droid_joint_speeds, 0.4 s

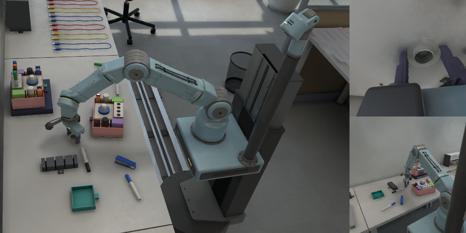R joints 8 59 -5 78 -7 50 121, 665 -116 15, 0 0 -100, -50 87 0, 50. Torso joints 476. Base. Camera 774 1123 1313, -32 -67 -67, -94 28 16

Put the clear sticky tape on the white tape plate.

[0.00, -0.03, -0.01, 0.01, -0.01, 0.03, -0.01, 0.45, 0.000, 0.000, 0.000, 0.000]
